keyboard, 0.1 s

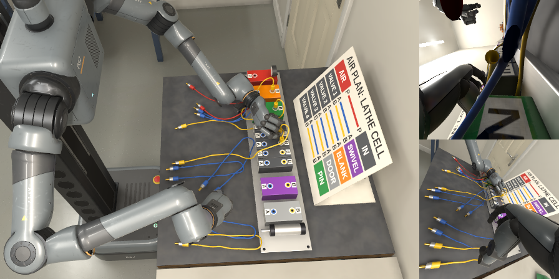R -34 1000 386, -1 100 0, 54 0 84, 39, tips 17 9 116, 27 84 117, 6 44 75, -13 40 67. L 193 1073 707, 85 38 -36, 19 42 89, 0, tips 9 -39 105, 25 -57 110, 6 -46 63, -14 -43 56. Base. Camera 1137, -4 84 54, 100 5 0

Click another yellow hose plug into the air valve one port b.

L> r6 s3
